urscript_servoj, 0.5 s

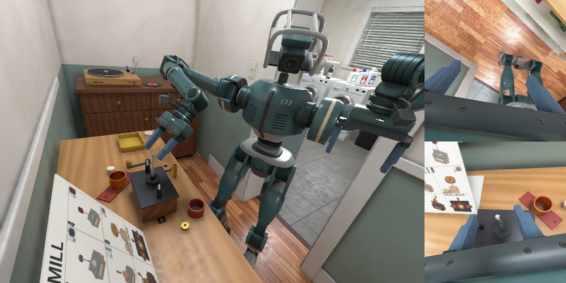R joints 114 38 -110 108 -122 73 87, 579 -175 209, 73 -13 -67, -17 -98 1, 61. L joints -11 127 34 108 131 -95 35, 357 312 316, 0 0 -100, 0 -100 0, 110. Torso joints 372. Base. Camera 913 220 529, -76 -45 -47, -56 82 13
servoj([1.9918, 0.6711, -1.9232, 1.8896, -2.1328, 1.2674, 1.5179]) # right
rq_move(114) # right
servoj([-0.1930, 2.2163, 0.5953, 1.8872, 2.2799, -1.6540, 0.6086]) # left
rq_move(0) # left
set_torso([0.372])
set_base([0.000, 0.000, 0.0000])

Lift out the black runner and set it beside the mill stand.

servoj([1.8902, 0.6724, -1.9814, 1.9046, -2.2751, 1.2209, 1.6127]) # right
servoj([-0.1924, 2.2160, 0.5951, 1.8886, 2.2792, -1.6533, 0.6093]) # left
